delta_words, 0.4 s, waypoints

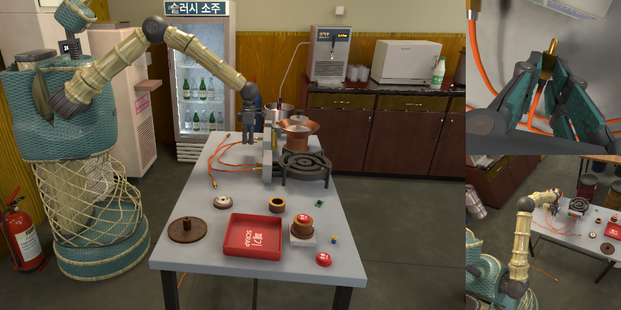R 72 570 1382, 0 100 0, -9 0 -100, 15. Camera 1448, 0 43 90, 100 0 0

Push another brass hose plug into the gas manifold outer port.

R right 12 down 21 near 8 cw 1 close 15
